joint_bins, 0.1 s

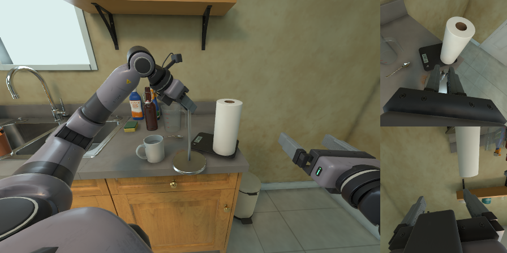R joints 88 27 -88 113 0 -48 -91, 531 45 1127, 79 61 0, -61 79 1, 94. L joints 68 70 -27 110 -101 90 21, 482 376 1154, 71 -15 -69, -20 -98 1, 21. Torso joints 347. Camera 127 61 1303, 68 60 -43, 66 -75 0

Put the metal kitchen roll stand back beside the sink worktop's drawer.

128 128 128 128 128 128 128 255 128 128 128 128 128 128 128 0 128
